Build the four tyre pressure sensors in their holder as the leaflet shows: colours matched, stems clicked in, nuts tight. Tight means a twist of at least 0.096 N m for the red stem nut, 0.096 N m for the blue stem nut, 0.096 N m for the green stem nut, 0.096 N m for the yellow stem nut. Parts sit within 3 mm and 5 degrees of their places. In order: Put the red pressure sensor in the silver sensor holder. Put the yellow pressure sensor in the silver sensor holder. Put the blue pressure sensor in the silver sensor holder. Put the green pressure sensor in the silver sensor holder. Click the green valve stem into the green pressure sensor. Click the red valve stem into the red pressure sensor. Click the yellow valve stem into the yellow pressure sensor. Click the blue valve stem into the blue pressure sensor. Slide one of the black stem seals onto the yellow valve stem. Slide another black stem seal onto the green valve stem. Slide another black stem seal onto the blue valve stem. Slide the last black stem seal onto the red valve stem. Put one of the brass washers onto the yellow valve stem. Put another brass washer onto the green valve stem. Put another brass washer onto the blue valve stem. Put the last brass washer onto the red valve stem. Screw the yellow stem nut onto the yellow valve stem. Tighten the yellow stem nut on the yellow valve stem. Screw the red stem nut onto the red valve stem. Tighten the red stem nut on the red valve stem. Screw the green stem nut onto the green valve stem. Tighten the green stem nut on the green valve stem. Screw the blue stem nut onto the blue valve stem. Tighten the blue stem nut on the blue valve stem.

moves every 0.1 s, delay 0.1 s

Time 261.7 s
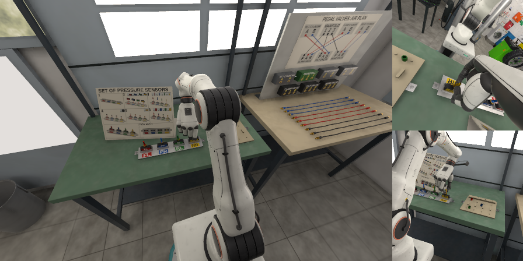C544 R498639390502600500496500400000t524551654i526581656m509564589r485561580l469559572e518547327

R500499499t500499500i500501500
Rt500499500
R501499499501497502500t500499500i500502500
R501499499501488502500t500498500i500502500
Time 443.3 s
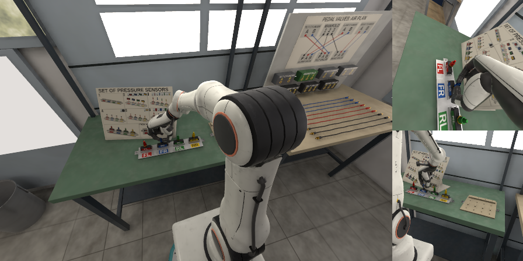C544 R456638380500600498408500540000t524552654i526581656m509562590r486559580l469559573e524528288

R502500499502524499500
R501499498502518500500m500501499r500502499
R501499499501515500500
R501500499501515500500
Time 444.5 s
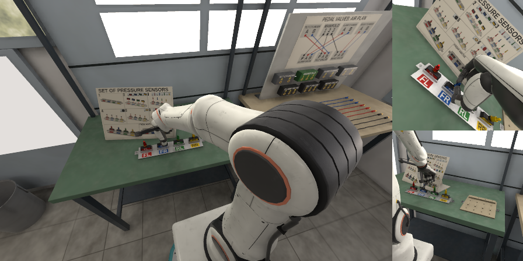C544 R456638380499600499463500593000t524552654i526581656m509564589r486561579l469560572e528527277

R501500499500515499500
R501500499500516499500
R501500499500523499500
R501500499500530499500
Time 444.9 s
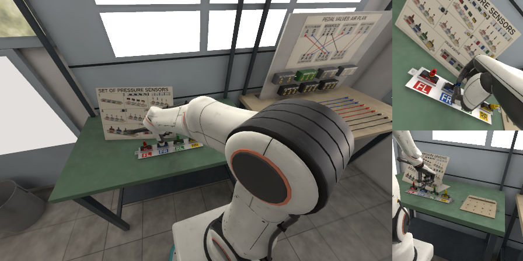C544 R456638380499600500490500599000t524552654i526581656m509564589r486561579l469560572e526527279

R501500499500534499500
R501500499499539499500
R501501498499545499500
R500501498499549498500
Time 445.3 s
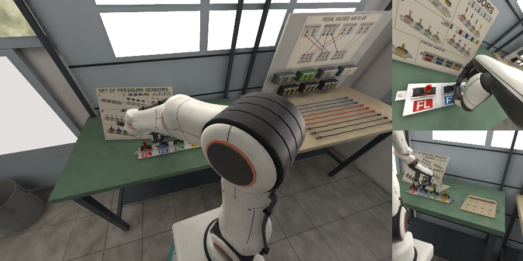C544 R457638379498600501547500588000t524552654i526581656m509564589r486561579l469560572e516529286

R500501498498552498500
R500502498498553499500
R500502497498554499500
R500502497498553499500
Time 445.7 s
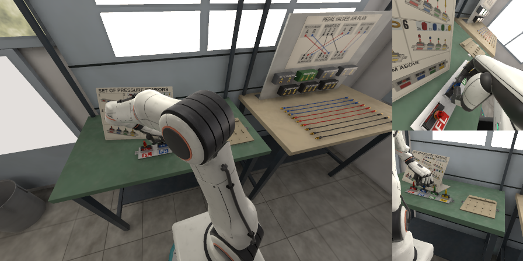C544 R457638379499600502596500528000t524552654i526581656m509564589r486561579l469560572e500537300

R499502498498554500500
R499502499497555500500
R500502499497554501500
R500502500498554501500
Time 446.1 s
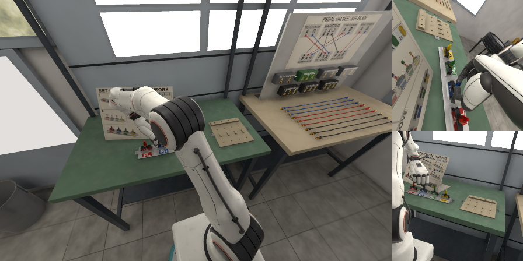C544 R456638378501600501586500449000t524552654i526581656m509564589r486561579l469560572e492549316

R500501500499555501500
R500501500499550502500
R500501500498539503500
R500500500498525503500t502505498i501495498
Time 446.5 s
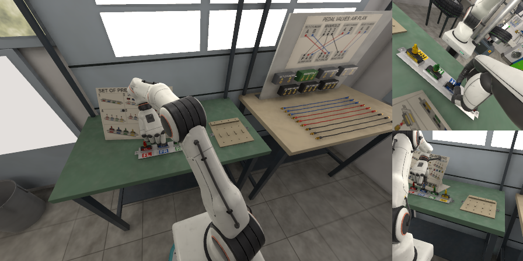C544 R455638378502600501531500405000t524552654i526581656m509564589r486561579l469560572e496553325

R501500499499511502500t499500500i500499500
R501499499t500499500i500501500
Rt500499500i500502500
R501499499500493501500t501498500i500502500
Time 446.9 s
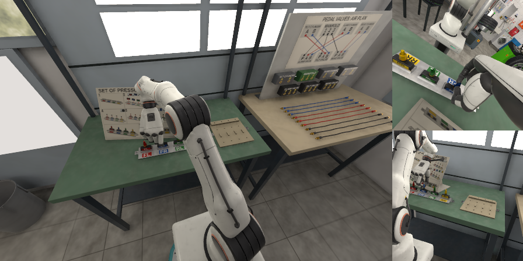C544 R455638379501600500521500402002t523550654i526583656m509564589r486561579l469560572e497552326

R501499498500482501500t500497500i499503500
R501499498500468501500
R501499498500456500500i500502500m500500501r500500501l500500501
R501499498500450499500
